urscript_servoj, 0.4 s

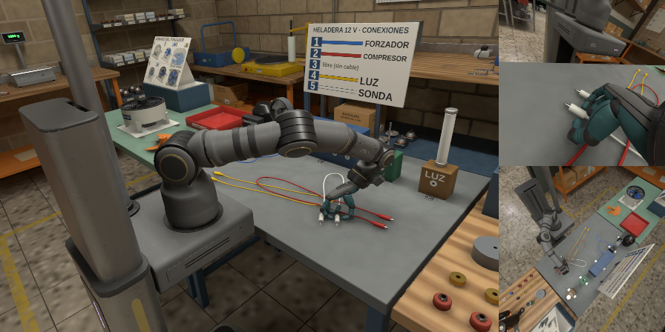R joints 53 75 45 64 -38 100 -126, 379 -211 -3, -32 -23 -92, -58 82 -1, 12, tips 15 22 90, 14 57 91, 6 36 62. Torso joints 555. Base. Camera -269 -632 573, 57 68 -46, 74 -67 -9
servoj([0.9331, 1.3049, 0.7939, 1.1221, -0.6632, 1.7514, -2.1928])
rq_move(217)
set_thumb([0.015, 0.022, 0.090])
set_index([0.014, 0.057, 0.091])
set_middle([0.006, 0.036, 0.062])
set_torso([0.555])
set_base([0.000, 0.000, 0.0000])

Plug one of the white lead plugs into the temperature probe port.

servoj([0.9328, 1.3070, 0.7933, 1.1208, -0.6632, 1.7513, -2.1934])
rq_move(240)
set_thumb([0.015, 0.027, 0.091])
set_index([0.015, 0.051, 0.092])
